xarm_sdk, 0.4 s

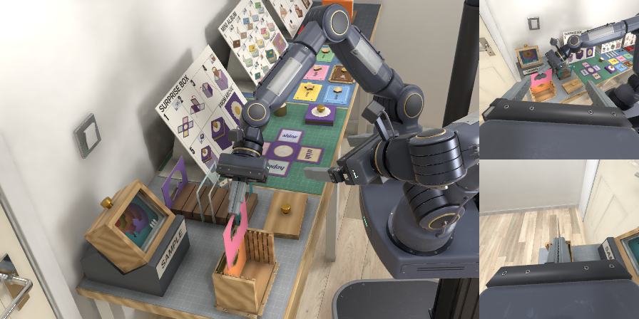R 505 236 261, 23 80 -55, 96 -28 0, 1. L 301 326 467, 60 -66 -46, -72 -69 4, 110. Base. Camera 392 1103 1072, 8 -79 -61, -100 -4 -9
right.set_servo_cartesian([505.4, 235.8, 261.3, 179.8, -56.6, 74.0])
right.set_gripper_position(4)
left.set_servo_cartesian([300.7, 325.7, 466.8, 175.2, -62.4, -42.2])
left.set_gripper_position(850)
base.move(0.0, 0.0, 0.0)

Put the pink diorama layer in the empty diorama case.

right.set_servo_cartesian([505.8, 235.0, 232.9, 179.7, -56.6, 74.1])
right.set_gripper_position(0)
left.set_servo_cartesian([300.6, 325.8, 466.8, 175.4, -62.4, -42.4])
base.move(0.1, 0.0, 0.0)
